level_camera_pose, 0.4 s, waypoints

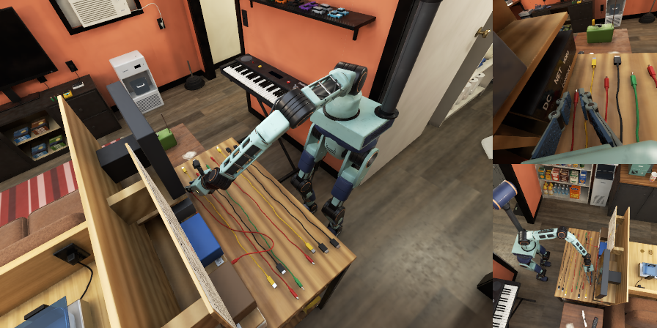R -345 837 637, -64 65 41, 53 -1 85, 21. Base. Camera 889, -8 74 66, 99 11 0
R414709409436565541553499585021 B500500500

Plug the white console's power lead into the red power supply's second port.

R412716409435565541553500585021
